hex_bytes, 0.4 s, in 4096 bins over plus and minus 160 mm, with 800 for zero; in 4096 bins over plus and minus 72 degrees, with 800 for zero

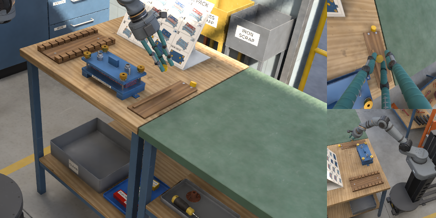R 89 823 1491, 54 84 -9, 82 -54 -16, 30. Base. Camera 1812, 6 57 82, 100 -10 0

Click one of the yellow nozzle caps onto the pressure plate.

8874154A48017898B9D73800800800
